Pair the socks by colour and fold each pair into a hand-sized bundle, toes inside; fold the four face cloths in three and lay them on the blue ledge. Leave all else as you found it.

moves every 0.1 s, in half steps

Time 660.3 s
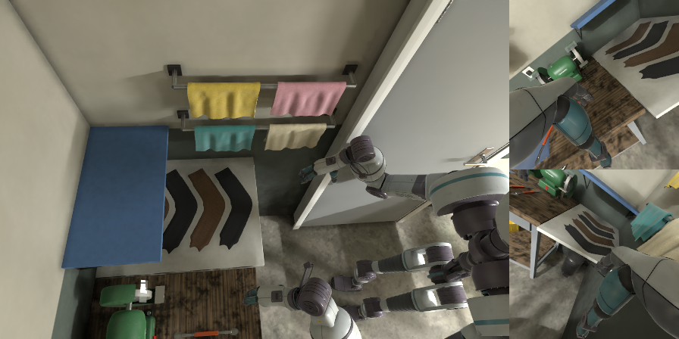C561 R594792402500600500400500498119t521486652i530630654m506630655e684828418 L534793282500600500600500502119t521514652i530370654m506370654e626801210

hold
B503501499
B512505496
B524510492
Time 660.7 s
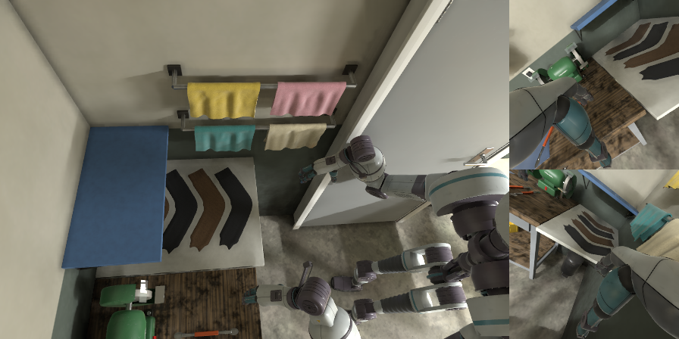C561 R593792403500600500400500498119t521486652i530630654m506630655e683828417 L532793283499600500600501501119t521514652i530370654m506370654e624801209

B536516487
B546520484
B554522481
B559524480
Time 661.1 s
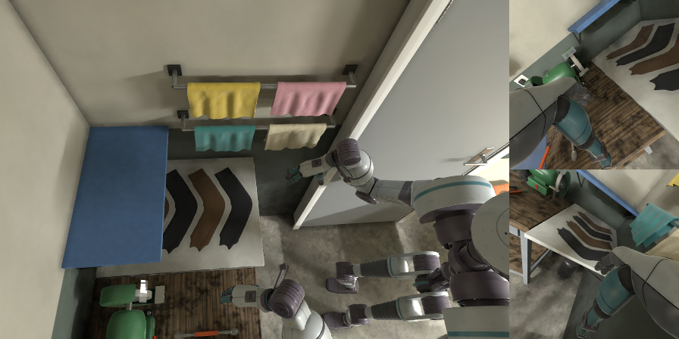C561 R576792399500600500400500503119t521486652i530630654m506630655e670828410 L510793282499600500600501496119t521514652i530370654m506370654e601801206

B561525479
B560525479
B556523480
B550521483
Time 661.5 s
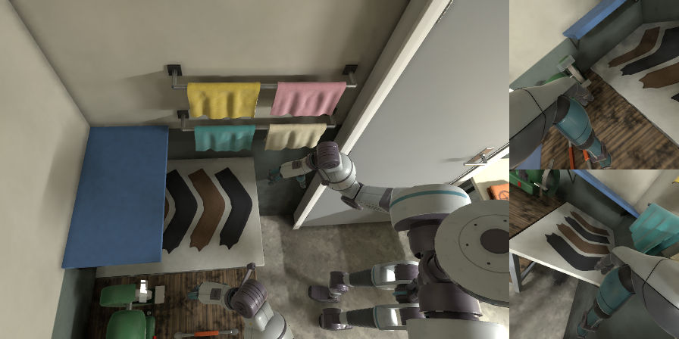C561 R556792397501600500400501509119t521486652i530630654m506630655e650828402 L483794284500600500600500490119t521514652i530370654m506370654e570800202

B542517486
B532513489
B520508492
B508504497
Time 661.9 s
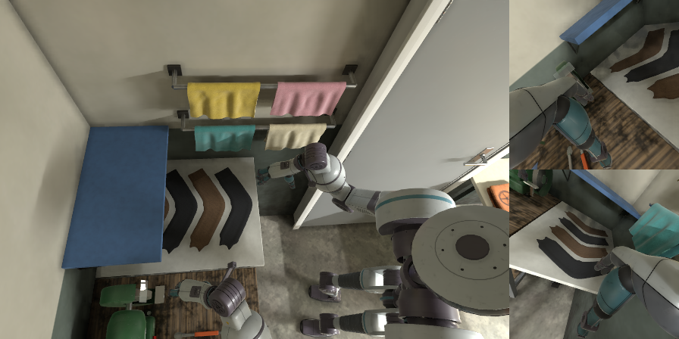C561 R547792396501600500401501512119t521486652i530630654m506630655e639828398 L470794286500600500599500487119t521514652i530370654m506370654e552800201

hold
hold
hold
hold
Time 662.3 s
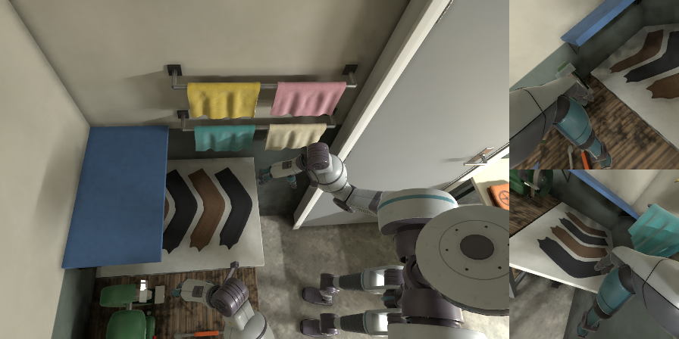C561 R548792396500600500401500512119t521486652i530630654m506630655e639828398 L472793286499600500599501488119t521514652i530370654m506370654e552801201

hold
hold
hold
hold
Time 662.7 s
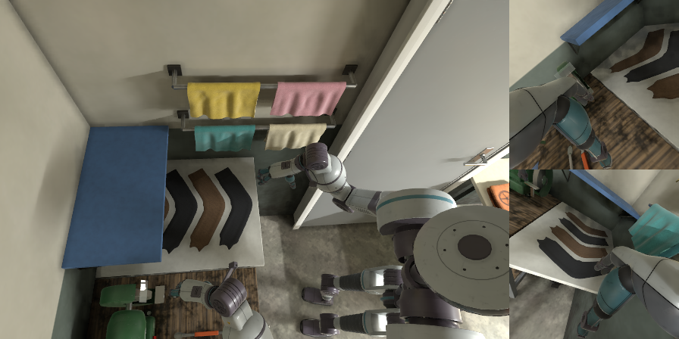C561 R548792396500600500401500512119t521486652i530630654m506630655e639828398 L471793285500600500599500488119t521514652i530370654m506370654e552801201

hold
hold
R488502500500502500500t500503501i500497501m500497500e500494510 L499502506t500497501i500503501m500503500
R474504500500504500500t500506501i500493501m500493500e500488522 L498502512500502500500t500494501i500507501m500507500
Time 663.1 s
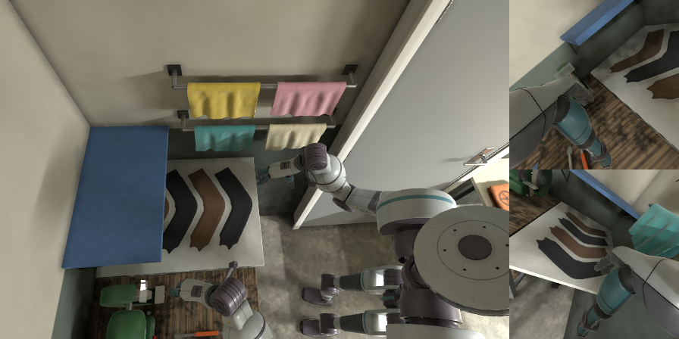C561 R546792396501600500401501513119t521488652i530628654m506628654e639827399 L471794286500600500599500487119t521512652i530372654m506372654e552801201

R460508501500506500500t500509501i500491501m500490500e498480537 L497502521t500491501i500509501m500510500
R448510503500506502500t500510500i500491500m500490500e495472545 L496502527500502500500t500490500i500509500m500511500
R434514503500508502500t500510500i500491500m500490500e493464558 L493506534500504500500t500490500i500509500m500510500
R424516505500510502500t500511500i500490500m500490500e486456559 L492506536t500490500i500510500m500510500
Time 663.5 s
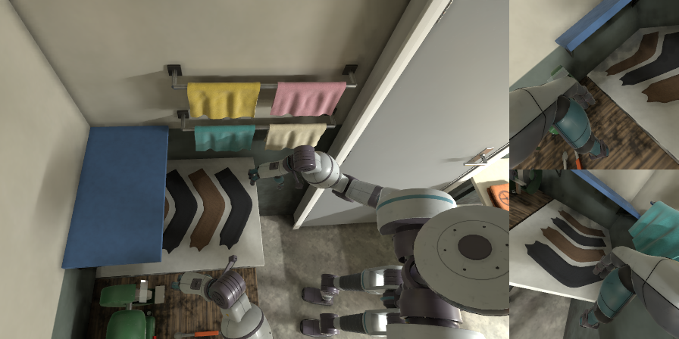C561 R534795396501600500402501518093t522501653i530614655m506615654e637821409 L470794292500600500599500485093t522499653i530386655m506385654e550800205

R420518505500512502500t500511500i500490500m500489500e469470536 L490510538500504500500t500489500i500510500m500510500
R420518505499512504500t500511500i500490500m500489500 L488510538500506502500t500489500i500510500m500511500
R419518503499510504500t500511500i500490500m500489500 L486512539500506502500t500489500i500510500m500511500
R420516505501510504500t500503500i500499500m500499500 L486510539502504502500t500498500i500501500m500501500
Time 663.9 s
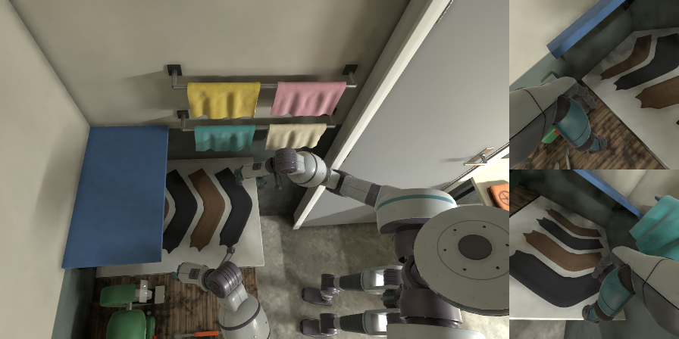C561 R517799398500600500403500526066t522515653i530601655m506601655e628817412 L468796301499600500598501482066t522485653i530399655m506399654e548800211

R420516507500510502500t500511499i500494499m500497499 L486512539502504500500t500489499i500506499m500503499
R420518507500512502500t500499500i500498500m500497500 L486514539500504500500t499500500i500502500m500503500
R418516508501512504500t500501500i500496500 L482512539500506502500t500498500i500504500
R420518507501510504500t500507500i500495500m500497500 L482514539t500493500i500506500m500503500
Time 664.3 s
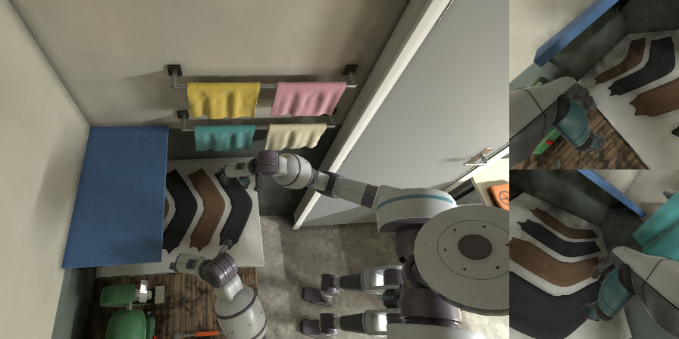C561 R500802399500600500406500534061t521517653i530598655m506599654e616816409 L464799309499600500598501478060t521482653i530402655m506401654e546800217

R420518509501510504500t500501500i500499500m500499500 L482516539500504502500t500499500i500501500m500501500
R421518511501512504500 L482516539500504502500
R421518511500512502500 L480516540502506500500
R421518511500512502500 L480518538502506500500t500502500
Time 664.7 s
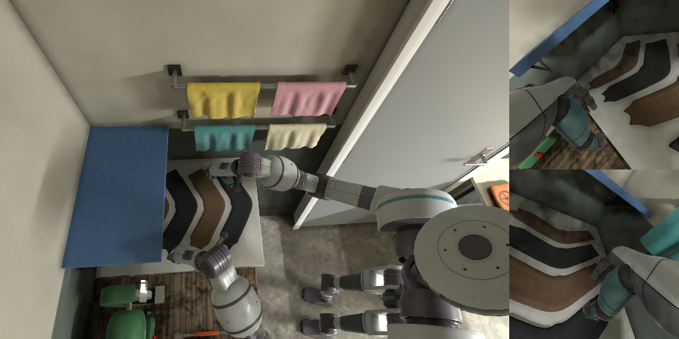C561 R486806401500600500409500541058t521519653i530597655m506598654e604814405 L461802316499600500597501475058t521481653i530403655m506402654e544799224

R420518509501510504500 L480518538
R422520509503510504500 L480518540500504502500
R423518513502512502500 L478516538500506502500
R421518513501512504500 L474518539500506502500
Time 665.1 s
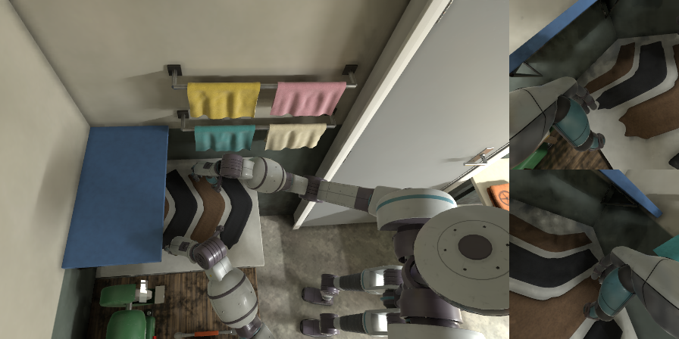C561 R467810404500600500413499549059t521518653i530598655m506598654e592811400 L456806325499600500596501471059t521482653i530402655m506402654e543798230

R421518515501510504500 L472522537502504502500
R421520515503510504500 L470526537502504502500e490490524
R422518517503512504500 L466526538501506504500e488488526
R422520517501512504500 L462526537501506504500
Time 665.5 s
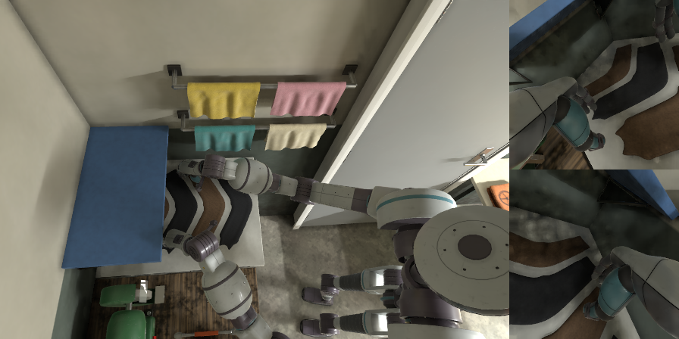C561 R451814408499600501417498556059t521518653i530598655m506598654e581806395 L449812334498600500595502468059t521482653i530402655m506402654e540796236

R422520519500510502500 L462528537502506502500
R424520521502510502500 L459528535502506502500
R432516517503510504500 L463526533
R443514514503508504500 L468524528500504502500
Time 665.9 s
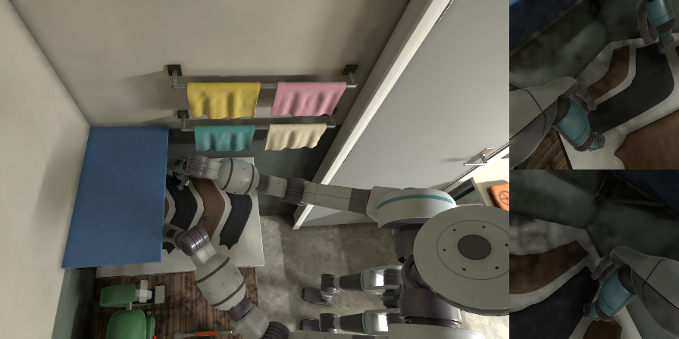C561 R436818412498600501421498562059t521518653i530598655m506598654e569798390 L440818341498600501593502464059t521482653i530402655m506402654e538793244

R457510509503506504500 L477518522
R469506509 L484510515
R485504505500502502500 L491506508502500502500
hold
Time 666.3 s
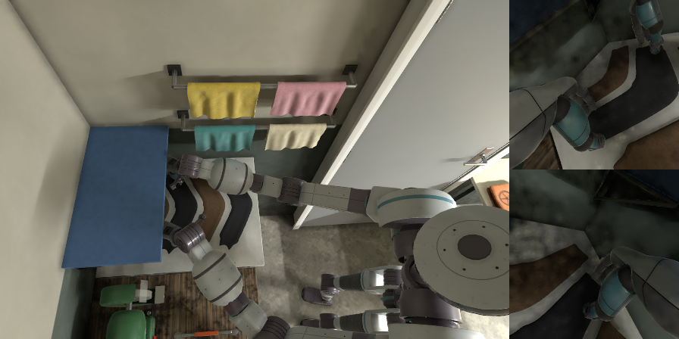C561 R431820414498600502423497564059t521518653i530598655m506598654e564793388 L437820344498600501593503463059t521482653i530402655m506402654e537791249

R500500498
hold
Rt500501500i500498500m500498500 Lt500498500i500502500m500501500
R498502500i500499500m499500500 L500502500t500495500i500505500m500505500
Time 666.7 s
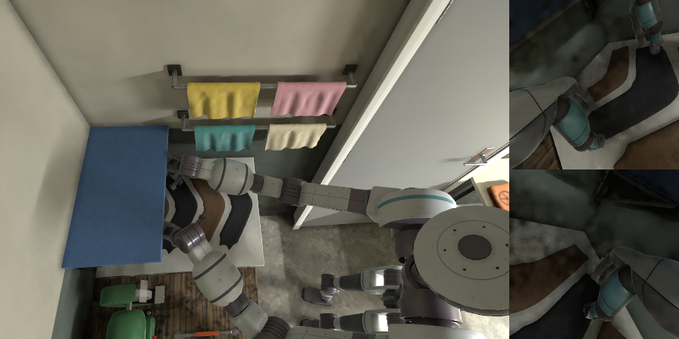C561 R431820414497600502423497564058t521519653i530597655m506597654e564794388 L437820344497600501593503463057t521481653i530403655m506403654e537791248

R498506500t500506500i500496500m500498500 L500504500t501494500m500502500
R498508500t500501500i500498500 L498506500t500499500i500501500
R498510500t500501500m500499500 L498508500t500501500i500501500m499500500
R498512500t500507499i500494499m500497499 L498508500t500493499i500506499m500503500
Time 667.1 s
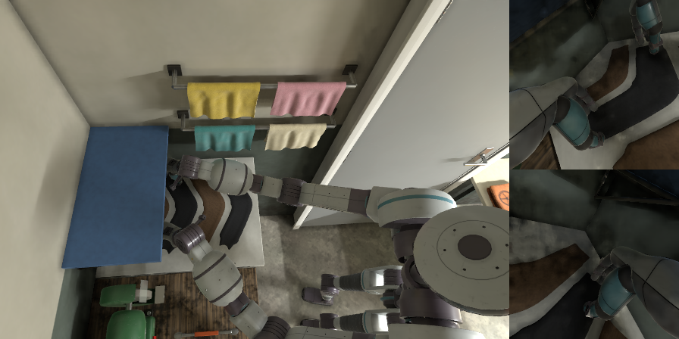C561 R430821414497600502423497564053t521521653i530594655m506596654e564794388 L437821344497600501593503463052t521478653i530407655m506405654e538791248

R496514501t500501500i500499500m500499500 L496510499t500499500i500501500m500501500
R496514501i500501500 L496512499t500498500i500501500m500501500
R496514501m500500501 L496512499t500503500i500497500
R498512500 L498510500t500502500
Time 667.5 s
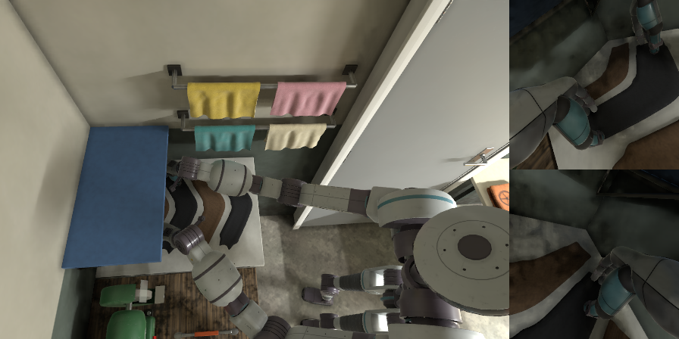C561 R429824414497600502423497564051t521523653i530594655m506595655e564794387 L436824343497600501593503463048t521476653i530408654m506407654e538792249

R498512500t500499500 L498508500
R498508500 L498506500
R498506500 L498506500
hold
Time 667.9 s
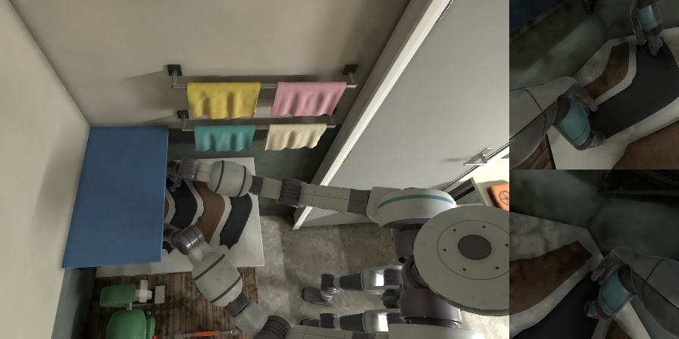C561 R429826414497600502423497564052t521522653i530594655m506594655e563794387 L436825344497600501593503463050t521477653i530407654m506407654e538792249

hold
hold
R500502500 L500502498
R500504502 L500504498
R500506500 L500506500
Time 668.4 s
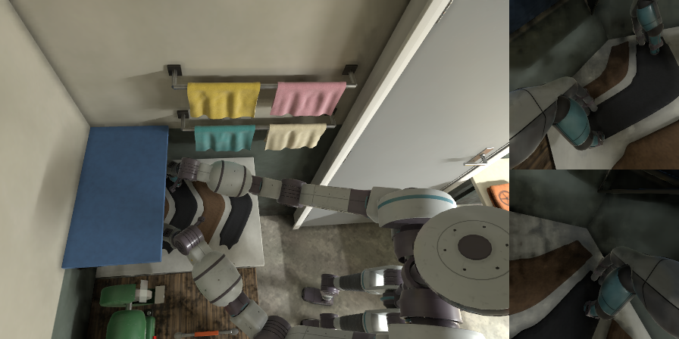C561 R429826414497600502423497564052t521522653i530594655m506594655e564794387 L436825343497600501593503463050t521477653i530407654m506407654e538792249

R500504500 L500506500
R500504500
hold
Lt500501501
hold
Rt500501501i500498500m500498500 Lt500499500i500501500m500501500
Rt500504500i500495500m500494500 Lt500496500i500504500m500505500
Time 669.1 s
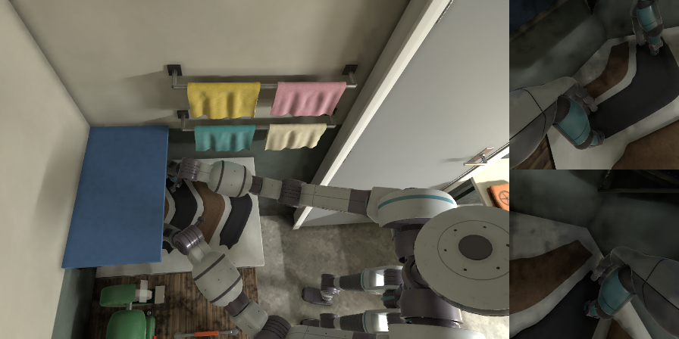C561 R429826414497600502423497564051t521523653i530594655m506594655e564794387 L436825343498600501593503463049t521476653i530407654m506407654e538792249

Rt500504500 Lt500495500
Rt500505500i500495500m500494500 Li500504500m500505500
Ri500495500m500494500 Lt500495500i500504500m500505500
Rt500504500i500495500m500494500 Lt500495500i500504500m500505500
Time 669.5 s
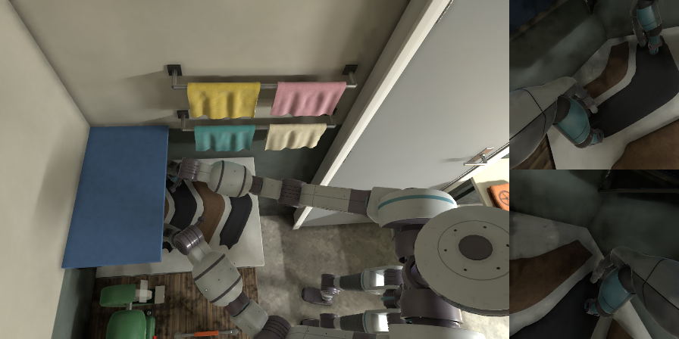C561 R429826414498600502423497564038t521527653i530586655m506585655e564794387 L436825343498600501593503463038t521472653i530413654m506414654e538792249

Rt500505500i500495500m500494500 Lt500495500i500504500m500505500
Rt500505500i500495500m500494500 Lt500495500i500504500m500505500
Rt500505500i500495500m500494500 Lt501494500i500504500m500505500
Rt500506500i500495500m500494500 Lt501494499i500504500m500505500
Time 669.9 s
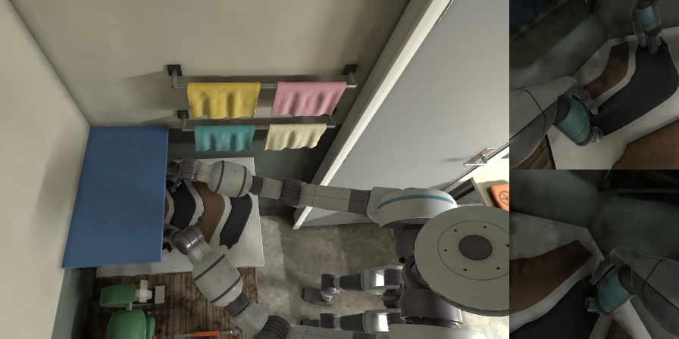C561 R429826414498600502423497564027t521531654i530580655m506577655e564794387 L436825343498600501593503463028t521468654i530418654m506421654e538792249

Rt500506500i500495500m500494500 Lt500494499i500504500m500505500
Rt500506500i500495500m500494500 Lt500495500i500504500m500505500
Rt500506500i500495500m500494500 Li500504500m500505500
Rt500507500i500495500m500494500 Lt500496500i500504500m500505500
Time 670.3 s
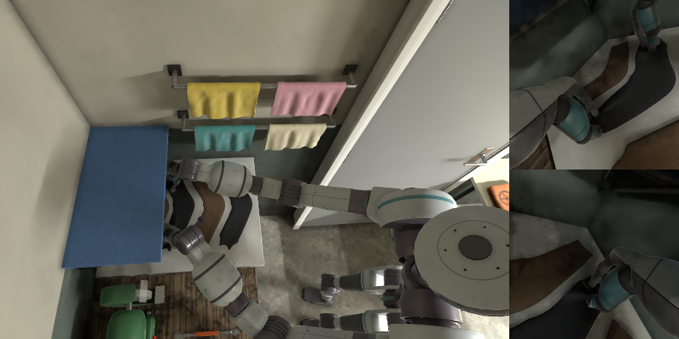C561 R429826414497600502423497564013t522538654i530573655m506570655e564794387 L436825343497600501593503463018t521463654i530423654m506427654e538792249

Rt500507500i500495500m500494500 Lt500494500i500505500m500505500
Rt500507499i500494500m500494499 Lt500494500i500505500m500505500
Rt500507499i500494500m500494499 Lt500494500i500505500m500505500
Rt500507500i500494500 Lt500494500i500505500m500505500
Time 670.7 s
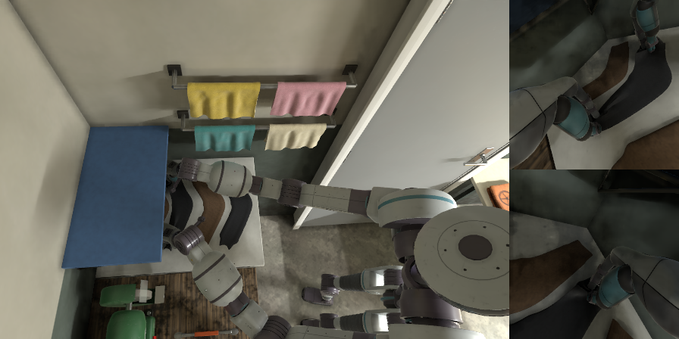C561 R429826414497600502423497564000t522544654i530567655m506563655e564794387 L436825343497600501593503463006t521458654i530428655m506433655e538792249

Ri500493499m500497500 Lt500494500i500505500m500505500
Rt500506498m500497499 Lt500493500i500506500m500505500
Rt501518494i500487496m501493497 Lt500493500i500506500m500504500
Rt502528489i499481492m501490495 Lt500492499i500507499
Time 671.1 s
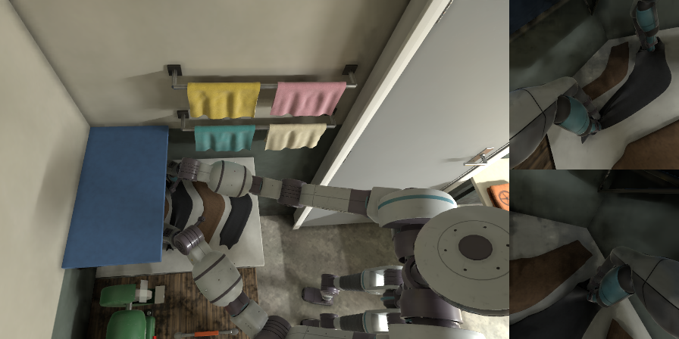C561 R429826414497600502423497564000t522545654i530563655m506561655e564794387 L436825343497600502593503463000t521454655i530433656m505437656e538792249

Rt503531488i498480491m501489495 Lt501490497i500506498m500504498
Lt502480493i500512495m501508496
Rm501492495 Lt503470488i499518492m501511494
Ri493486493 Lt503467486i498521491m501511494
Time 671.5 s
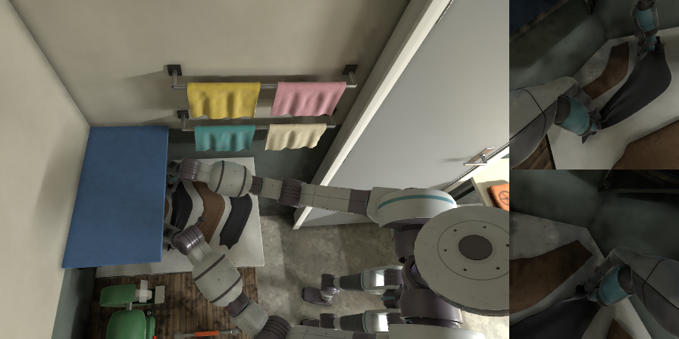C561 R429826414497600502423497564000t522547654i535558654m506560654e564794387 L436825343497600502593503463000t521452654i530434655m505438655e538792249

Ri493487494 Lt503467487
Ri496485493
Rt504528488i499484492
hold
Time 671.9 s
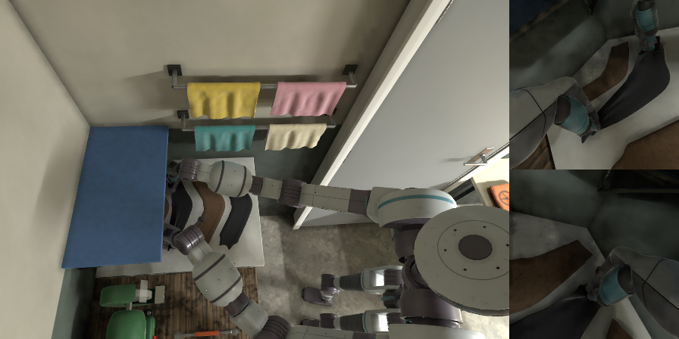C561 R429827414497600502423497564000t521548653i533558653m505561654e564794387 L436825344497600502593503463000t520452654i525433655m504438655e538792249

Ri497486493
hold
hold
Ri500484493
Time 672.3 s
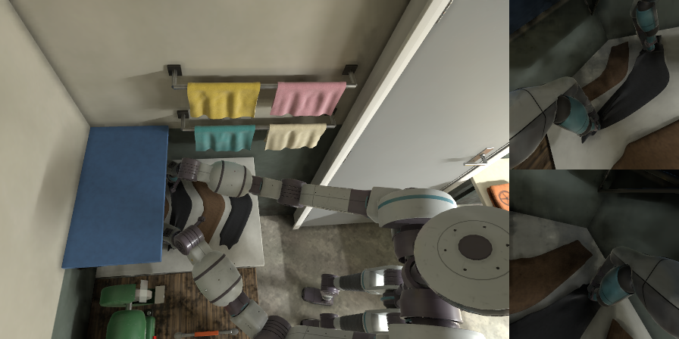C561 R429827414497600502423497564000t520549653i528560654m505561654e564794387 L436825344497600502593503463000t520452654i525433655m504438655e538792249

hold
hold
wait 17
R504498497 L500500498
R507490493 L502494498
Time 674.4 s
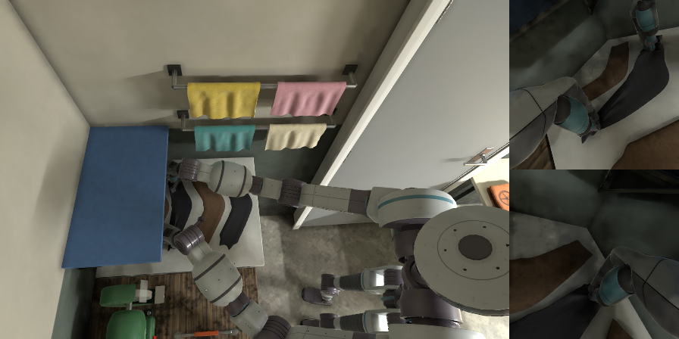C561 R429826414497600502423497564000t520548653i526561654m505561654e564794387 L436825343497600501593503463000t520452654i525433655m504438655e538792249

R512482488 L506484499
R520474485 L510474500
R526466486 L516466499
R530462487 L520462499e496494487
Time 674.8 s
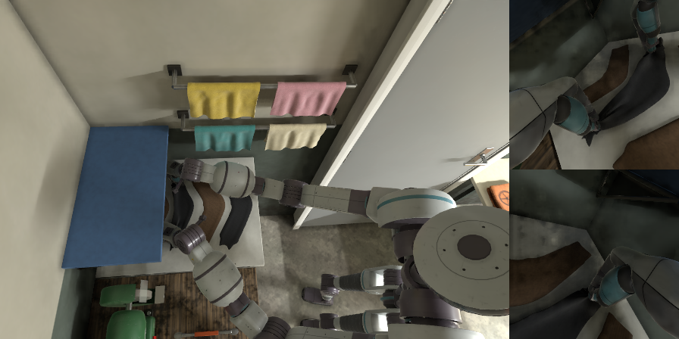C561 R433821411497600502423496564000t520548653i526561654m505561654e566797387 L438820343497600501593503463000t520452654i525433655m504438655e538792248

R531460489 L522458498
R531460491e515504516 L524458498
R532456495 L528458497
R532454497 L532456497
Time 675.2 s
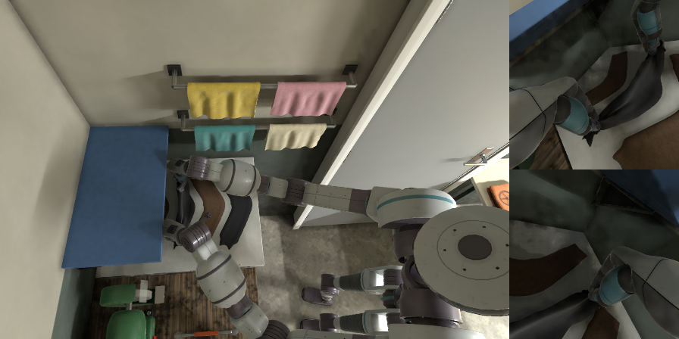C561 R440812409497600502423496564000t520548653i526561654m505561654e570798390 L443811343497600502593504463000t520452654i525433655m504438655e537791245

R534456498 L534458496
R536460498 L536460496
R536464498 L536464498
R538470498 L538470498
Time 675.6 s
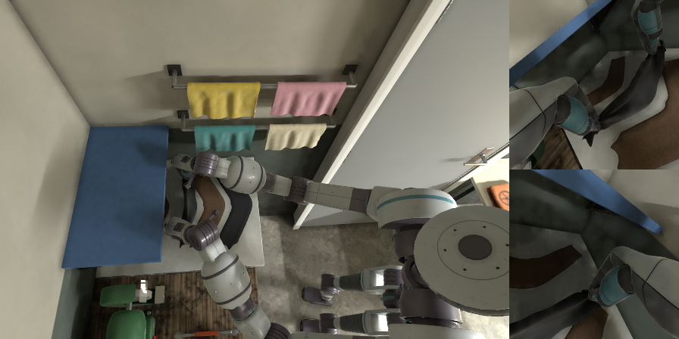C561 R447803408497600502423496564000t520548653i526561654m505561654e573800393 L451802342497600502593504463000t520452654i525433655m504438655e538792243

R540474499 L540474499
R545478501 L542476499
R547478500 L544478499
R547478502 L547480500e502504488
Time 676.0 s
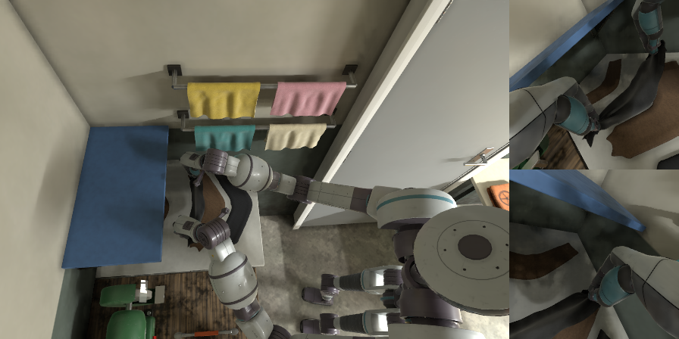C561 R456798408497600502423496564000t520548653i526561654m505561654e577802395 L460797342497600502593504463000t520452654i525433655m504438655e539793242

R549482502 L551484502e494494477
R551486502 L553484501e489486471
R547490502 L549488500e492488477
R541492503 L541492501e492488479
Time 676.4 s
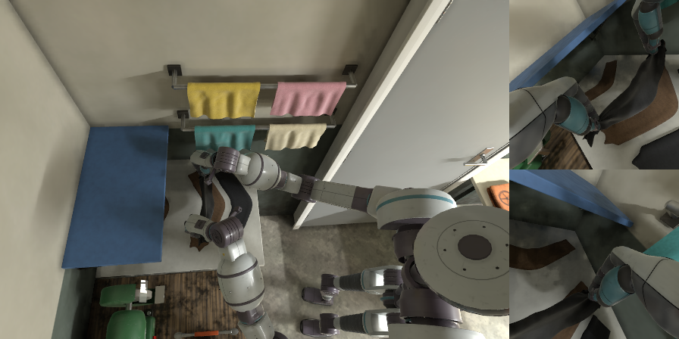C561 R467795408497600502423496563000t520548653i526561654m505561654e583805398 L470793342496600502593504463000t520452654i525433655m504438655e538792236

R531496503 L531496503e490486479
R523498502 L522498500e489484482
R512500502 L512500500
hold
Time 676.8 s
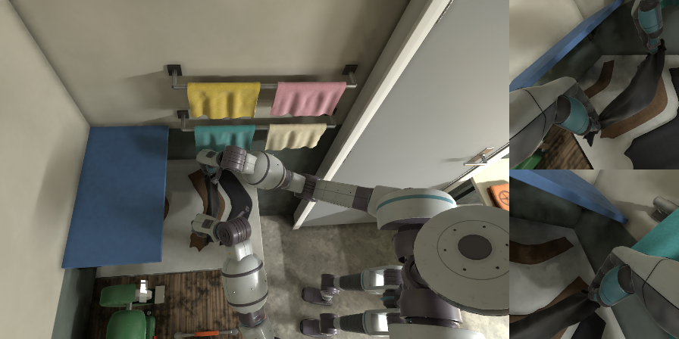C561 R472794409497600502423496563000t520548653i526561654m505561654e586807400 L476793342497600501593504463000t520452654i525433655m504438655e536789233

hold
hold
hold
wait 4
R508500501 L510500500
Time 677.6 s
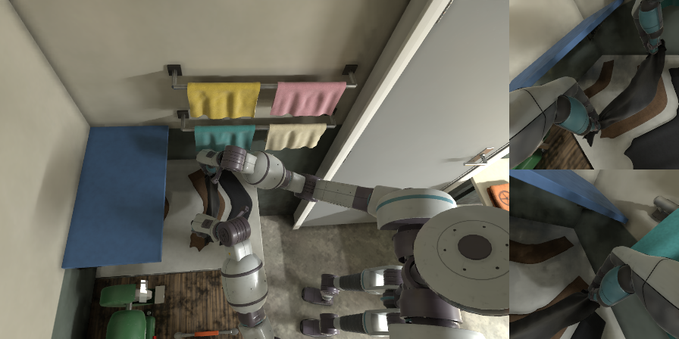C561 R472794409497600502423497563000t520548653i526561654m505561654e586807400 L476793342497600501593503463000t520452654i525433655m504438655e536789233

R520500501500502502500 L521500503500502502500
R533500503 L531500505
R541500503502500502500 L540500508500500502500e498496488
R548500506 L548500510500500502500e491484481
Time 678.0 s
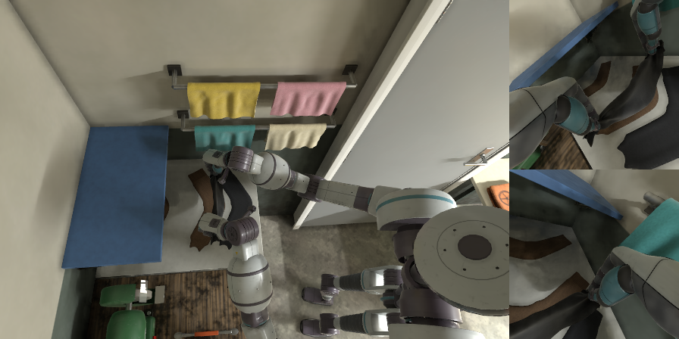C561 R479794410496600503423495564000t520548653i526561654m505561654e591809401 L483793343495600502593505463000t520452654i525433655m504438655e536790232

R554504507502500502500 L552502510501500504500e495492485
R554504507503500504500 L554504509e505508495
R552504508 L554504509502500502500e511516502
R550502508502500502500 L550502510503500504500
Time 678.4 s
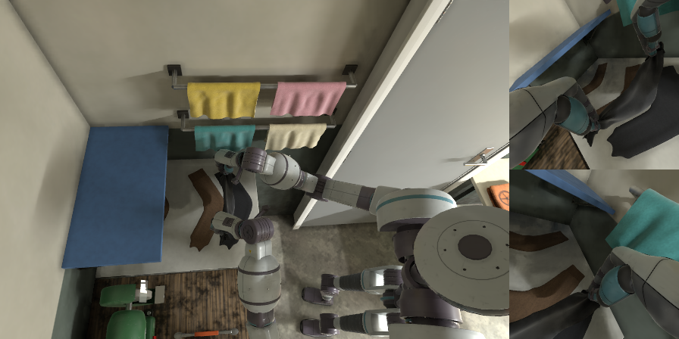C561 R490794411493600505423492564000t520548653i526561654m505561654e601813404 L494793345493600504593508463000t520452654i525433655m504438655e537791230

R548506508502500502500e547510516 L548506510
R546506507502500502500 L544506511500500502500
R542504509502500502500 L542504509501500504500
R540508508502500502500 L542508509
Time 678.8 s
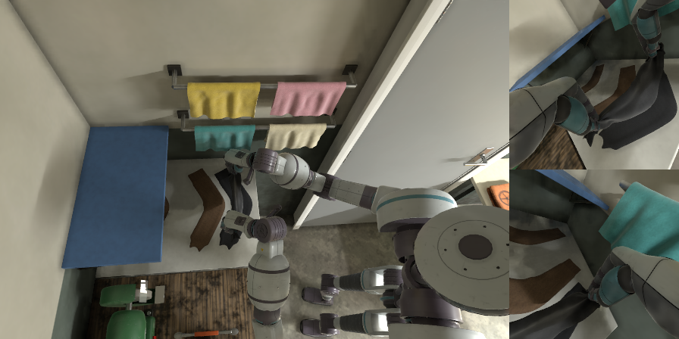C561 R500796413491599507423489563000t520548653i526561654m505561654e611816406 L503795347490599504592511463000t520452654i525433655m504438655e539794231

R538510508502500502500 L540508508500500502500
R538514510 L536512508500500502500
R538522510 L536524508
R534534511 L534536509e512518500
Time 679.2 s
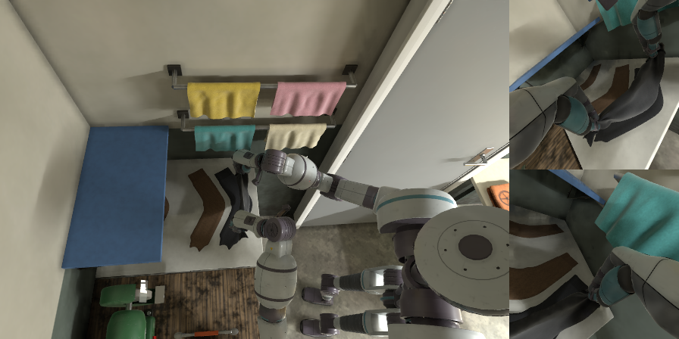C561 R508799415491599507423488563000t520548653i526561654m505561654e621819407 L511798349489599505592512463000t520452654i525433655m504438655e542797233

R528544511 L530542509e514518498
R514546510 L515544506500500498500
R499542506500502498500 L501542504
R482542503497502496500 L482542501497500496500
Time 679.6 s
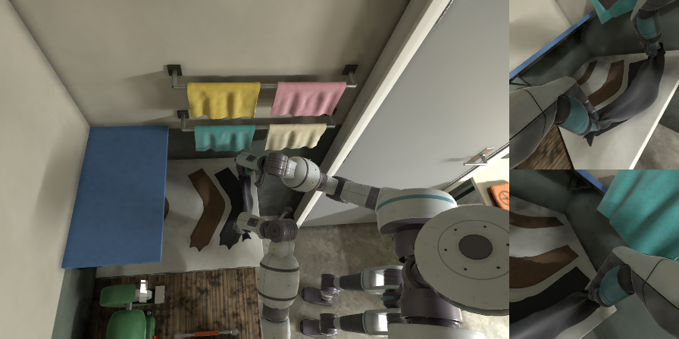C561 R510808417492599507424489564000t520548653i526561654m505561654e629822406 L514807350490599504592511463000t520452654i525433655m504438655e545801232

R472540501497500494500 L469540499497500494500
R464538500497500494500 L461538498499500494500
R464538500497500496500 L461540496499500494500
R465536500498500498500 L463538496499500496500e498498490
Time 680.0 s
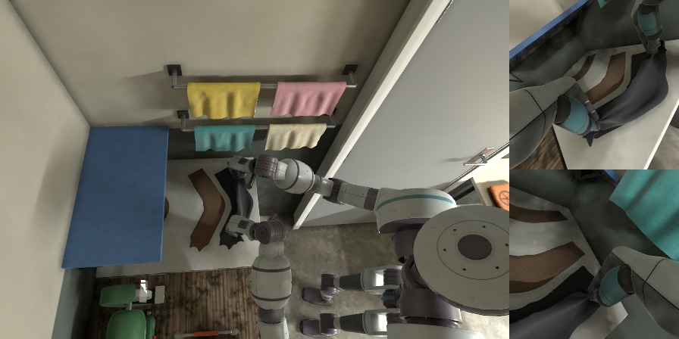C561 R503817416495600505423494564000t520548653i526561654m505561654e625822404 L506816350494600502593506463000t520452654i525433655m504438655e546802231

R469536499498500498500 L467536497499500496500
R473534498498500498500 L471532499499500496500
R478528500498500498500 L477528498
R484520501 L484520499
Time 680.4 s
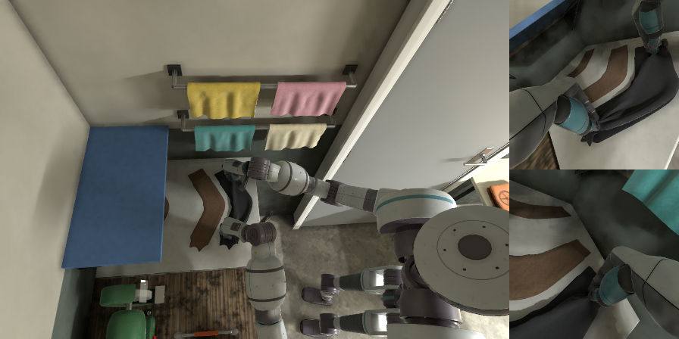C561 R498823416497600503423496564000t520548653i526561654m505561654e621823402 L500822349497600501593503463000t520452654i525433655m504438655e546802230

R490514500 L488516498500500500500
R494508499500500500500
hold
hold
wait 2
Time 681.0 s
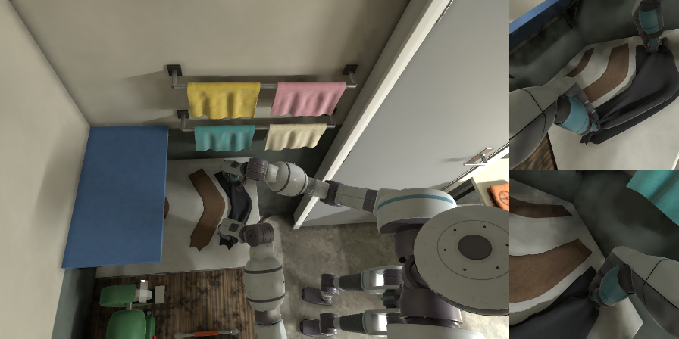C561 R496825416497600503423496564000t520548653i526561654m505561654e621823401 L499823349497600501593504463000t520452654i525433655m504438655e546802229

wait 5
R500502500t504526489i502484493m501493496 L498502500t504470488i504521492m502508496
R498504500t503510495i503498498m500505499 L498504500t503487494i504507497m501496499
R496506501t501486500i503520501m500519501 L500506500t500513499i502485500m501474502
R496506501t501474501i502530502m501531502 Lt501521500i499471501m500470502
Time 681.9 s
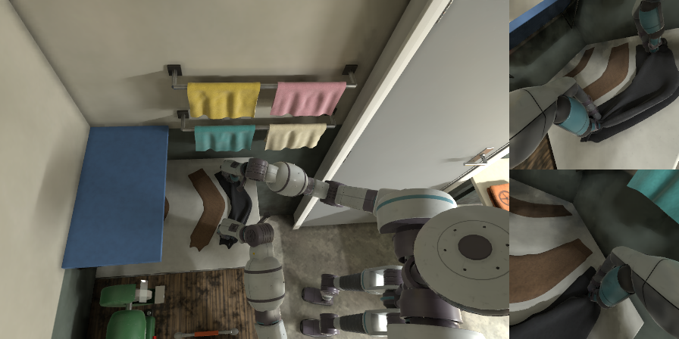C561 R496825416497600503423496564000t520548652i529565654m505568654e621823401 L499824349497600501593503463000t521452653i530431655m505430655e547803229

R496504503t501468501i501525501m501525500 Lt500532500i499469500m501479500
R496502503t501474500i501518500m501515500 Lt500520500i500484499m501487499
R496504503t501482498i500509499m500507499 L500502500t499511499
R496504503t501489499m500504500 Lt500502500i500501499m500496499
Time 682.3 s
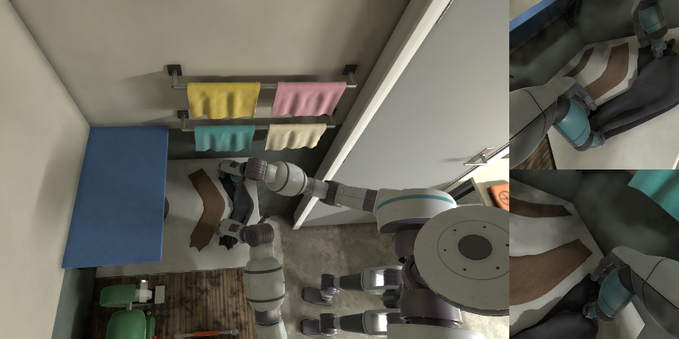C561 R495825417497600502423496564058t521516653i530594655m506594654e620823401 L499824349497600501593504463056t521480653i530403655m506405655e547803229

R496502503
R496502503t500498500
R494502503t500501501
R494502503t500503501
